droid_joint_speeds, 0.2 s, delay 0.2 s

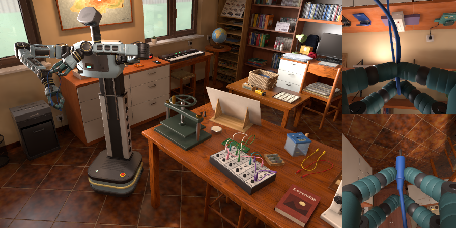R joints 110 53 -121 122 79 -33 -59, 484 -80 1053, 39 52 -76, -70 70 12, 5, tips 19 -9 131, 19 12 131, -19 5 130, -19 -5 130. L joints 116 42 -96 109 -99 41 126, 551 -7 1287, 61 -61 -50, 71 71 0, 0, tips 19 4 109, 19 -7 109, -19 -6 129, -19 7 129. Torso joints 780. Base. Camera 1675 864 1730, -86 -18 -47, -21 98 0

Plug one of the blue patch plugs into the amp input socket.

[0.00, 0.00, 0.00, 0.00, 0.00, 0.00, -0.01, 1.00, 0.000, 0.000, 0.000, 0.000, 0.000, 0.000, 0.000, 0.000, 0.000, 0.000, 0.000, 0.000, 0.00, 0.00, 0.00, 0.00, 0.00, 0.00, 0.00, 1.00, 0.000, 0.000, 0.000, 0.000, 0.000, 0.000, 0.000, 0.000, 0.000, 0.000, 0.000, 0.000, 0.000, 0.022, -0.008, 0.05]
